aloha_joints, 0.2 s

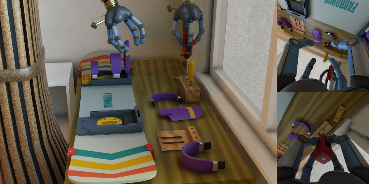R joints -49 37 22 55 -13 -89 34, 638 202 262, 1 -1 -100, 100 -3 1, 35, tips 0 -25 178, 27 0 178, 0 29 178, -27 1 178. L joints -34 -35 1 132 -1 -68 3, 363 82 288, 41 -23 -88, -77 43 -47, 83, tips 0 52 178, 52 0 178, 0 -51 179, -52 0 179. Torso joints 675. Base. Camera 233 -1560 743, 9 92 -38, 99 -10 -1
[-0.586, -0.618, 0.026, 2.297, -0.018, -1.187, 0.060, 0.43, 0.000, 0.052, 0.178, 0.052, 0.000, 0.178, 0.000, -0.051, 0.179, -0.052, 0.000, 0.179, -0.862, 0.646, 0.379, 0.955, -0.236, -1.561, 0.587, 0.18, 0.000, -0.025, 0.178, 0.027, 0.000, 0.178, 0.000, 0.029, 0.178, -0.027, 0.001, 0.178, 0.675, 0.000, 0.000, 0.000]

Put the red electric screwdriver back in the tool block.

[-0.586, -0.618, 0.024, 2.297, -0.019, -1.186, 0.061, 0.43, 0.000, 0.052, 0.179, 0.052, 0.000, 0.178, 0.000, -0.052, 0.179, -0.052, 0.000, 0.179, -0.853, 0.669, 0.373, 0.881, -0.250, -1.506, 0.611, 0.10, 0.000, 0.006, 0.158, -0.016, 0.001, 0.147, -0.001, -0.016, 0.146, 0.015, 0.000, 0.147, 0.675, 0.000, 0.000, 0.000]
